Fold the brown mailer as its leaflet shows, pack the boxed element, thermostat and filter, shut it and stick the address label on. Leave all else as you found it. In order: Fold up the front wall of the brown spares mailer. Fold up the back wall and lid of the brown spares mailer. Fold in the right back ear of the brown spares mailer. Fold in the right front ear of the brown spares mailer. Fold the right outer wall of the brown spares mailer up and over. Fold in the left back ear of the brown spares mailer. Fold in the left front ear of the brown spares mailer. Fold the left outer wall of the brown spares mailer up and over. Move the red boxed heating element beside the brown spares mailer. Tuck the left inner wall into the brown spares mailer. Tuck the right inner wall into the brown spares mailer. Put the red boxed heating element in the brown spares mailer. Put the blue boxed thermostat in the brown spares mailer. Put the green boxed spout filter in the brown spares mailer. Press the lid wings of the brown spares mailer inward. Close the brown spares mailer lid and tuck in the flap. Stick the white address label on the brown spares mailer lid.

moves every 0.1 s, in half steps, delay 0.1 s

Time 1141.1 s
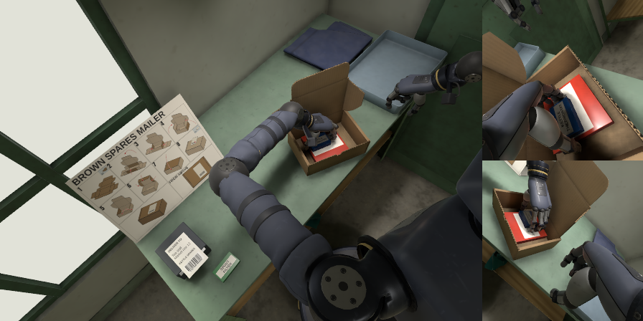C558 R593689403498600499417499555029t514517624i516577626m506543574r490540566l478539559e687630358 L534714397500600500406500465090t515506624i521401626m504401625r487400622l472401605e466642329

L479412476500496500500e463442478
L460436455499494498500e449452459
L444466437499492498500e436466438
Re501500502 L435488424500490500500
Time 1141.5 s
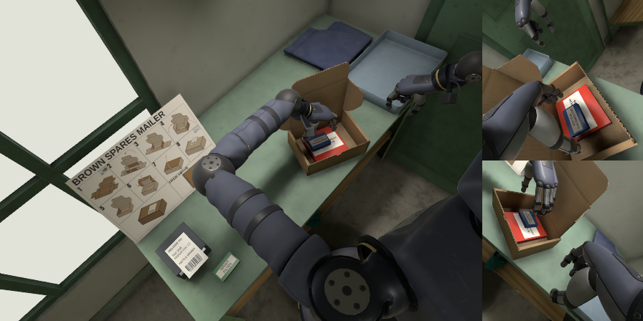C558 R594689403497600499417499555029t514517624i516577626m506543574r490540566l478539559e687631358 L528697390500600500408500462090t515506624i521401626m504401625r487400622l472401605e455631320

L432494421500490500500
L432494421499490498500
L433500418497490500500
L432496421498490501500
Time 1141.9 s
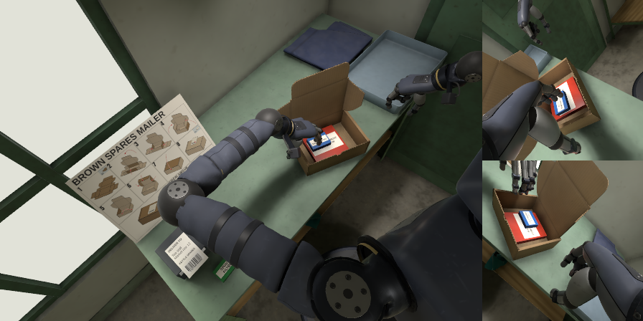C558 R593689403498600499417499555029t514517624i516577626m506543574r490540566l478539559e687630358 L513696373501600501411501455090t515506624i521401626m504401625r487400622l472401605e442628301

L431496422498490501500
L432496421498490501500
L434496420497490500500
L435498421499490498500
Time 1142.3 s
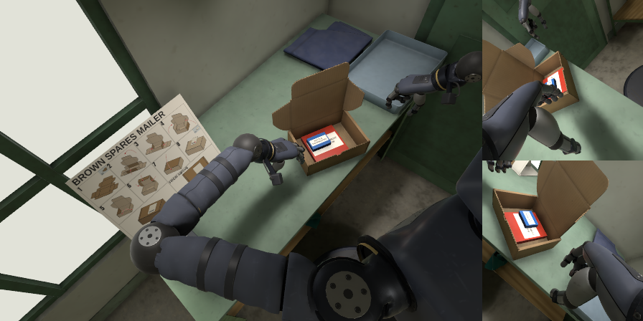C558 R593689403497600499417499555029t514517624i516577626m506543574r490540566l478539559e687630358 L500695358500600501414500449090t515506624i521401626m504401625r487400622l472401605e436628283

L437502420500488500500e493498385
L439504416498488501500
L439504416498488501500
L439504416497488500500
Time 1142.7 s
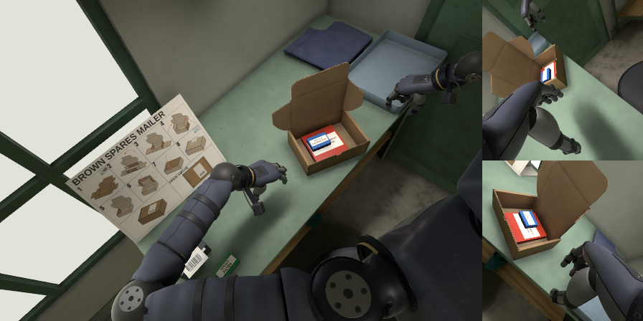C558 R593689403497600499417499555029t514517624i516577626m506543574r490540566l478539559e687630358 L486695341500600501419500441090t515506624i521401626m504401625r487400622l472401605e434628258

L439504416497486500500
L439504416500486500500e538508388
L439504416500488500500e548508395
L440502418498488501500e552508403
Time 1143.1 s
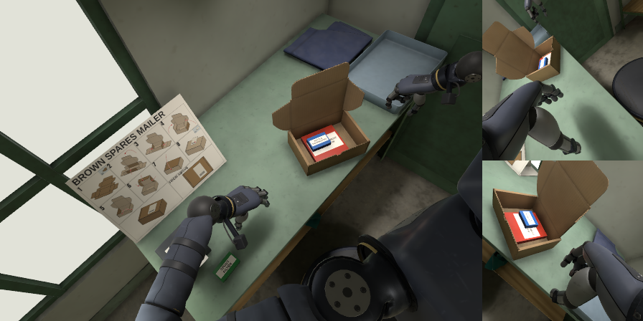C558 R593690403498600499417499555029t514517624i516577626m506543574r490540566l478539559e687631358 L471696320500600501426501433090t515506624i521401626m504401625r487400622l472401605e443630227

L438502419498486501500e555506413
L438508419500488500500e556506422
L440512418499488498500e555504433
L450532430497490500500
